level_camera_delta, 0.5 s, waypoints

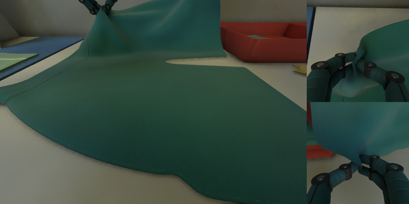R 127 -61 513, -2 80 60, -100 -4 2, 0, tips 0 -6 142, 12 9 145, -12 7 144. L -146 14 459, 0 85 52, 100 2 -4, 0, tips 0 6 141, 12 -10 145, -12 -10 145. Base. Head 0 38. Camera 923, 0 62 79, 100 0 0

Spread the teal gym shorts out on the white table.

R500460455504500497500t500523485i500478489m500480490 L501479479506500499500t500479486i500521490m500520489 B500500500
